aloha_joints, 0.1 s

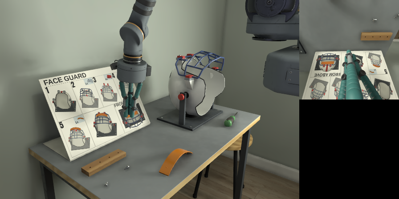R joints -47 40 59 94 -14 22 146, 607 152 132, 14 -3 -99, -67 73 -12, 11. Torso joints 844. Camera -15 760 472, 62 -72 -31, -76 -65 0
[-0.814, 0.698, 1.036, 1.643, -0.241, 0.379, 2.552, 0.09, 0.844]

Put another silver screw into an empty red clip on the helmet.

[-0.785, 0.749, 0.886, 1.767, -0.316, 0.352, 2.422, 0.06, 0.844]
